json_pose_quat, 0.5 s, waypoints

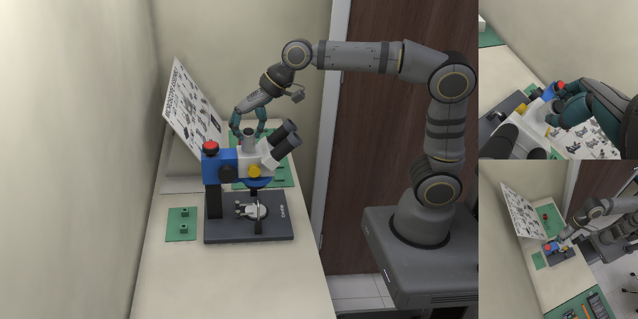R 495 -81 1086, 1 1 -100, 100 2 1, 26, tips 12 21 104, 20 60 105, 5 60 105. Base. Camera 559 763 1597, -4 -82 -57, -100 6 -2
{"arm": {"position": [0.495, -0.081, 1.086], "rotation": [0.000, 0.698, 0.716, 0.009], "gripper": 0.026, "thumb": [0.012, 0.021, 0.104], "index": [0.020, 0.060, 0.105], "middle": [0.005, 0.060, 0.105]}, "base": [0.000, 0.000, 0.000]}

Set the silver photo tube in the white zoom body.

{"arm": {"position": [0.496, -0.081, 1.085], "rotation": [0.010, 0.966, 0.257, 0.008], "gripper": 0.012, "thumb": [0.015, 0.043, 0.097], "index": [0.018, 0.048, 0.102], "middle": [0.005, 0.048, 0.101]}}
